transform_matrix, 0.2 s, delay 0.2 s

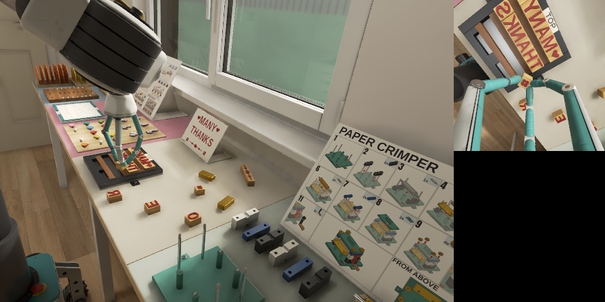R 368 -113 74, 0 1 -100, 48 -87 0, 15, tips 0 -25 200, 6 5 199, -7 5 200. Base. Camera 140 -860 495, 56 70 -44, 80 -59 9
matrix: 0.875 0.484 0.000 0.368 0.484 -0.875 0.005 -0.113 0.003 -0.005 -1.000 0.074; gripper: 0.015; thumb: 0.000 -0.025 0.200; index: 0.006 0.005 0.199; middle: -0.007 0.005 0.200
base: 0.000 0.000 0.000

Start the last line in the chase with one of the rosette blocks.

matrix: 0.168 0.986 -0.006 0.365 0.986 -0.168 0.001 -0.092 0.000 -0.006 -1.000 0.073; gripper: 0.001; thumb: 0.000 -0.015 0.198; index: 0.004 -0.002 0.197; middle: -0.004 -0.003 0.198
